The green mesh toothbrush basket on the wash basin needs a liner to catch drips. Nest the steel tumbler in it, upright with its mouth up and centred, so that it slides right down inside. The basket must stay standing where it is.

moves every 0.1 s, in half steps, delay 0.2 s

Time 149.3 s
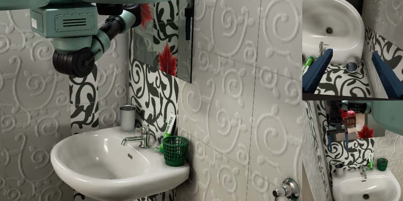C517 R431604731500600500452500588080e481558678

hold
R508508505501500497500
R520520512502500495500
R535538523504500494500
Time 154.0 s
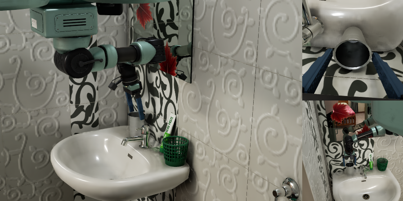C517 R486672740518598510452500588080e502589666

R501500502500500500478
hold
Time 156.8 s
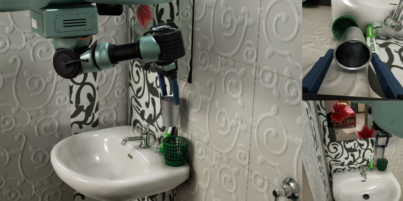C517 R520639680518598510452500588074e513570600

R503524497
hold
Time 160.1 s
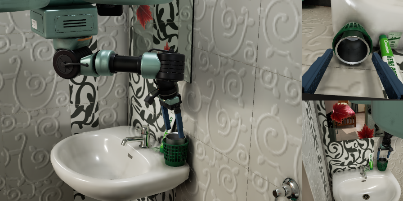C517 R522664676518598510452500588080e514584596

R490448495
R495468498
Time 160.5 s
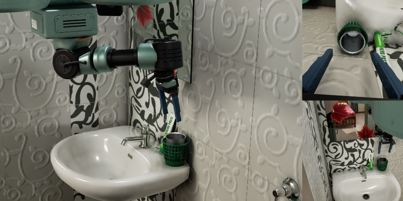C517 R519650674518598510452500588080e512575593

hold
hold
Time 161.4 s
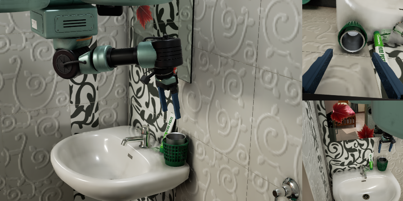C517 R519647674518598510452500588080e512575593

done
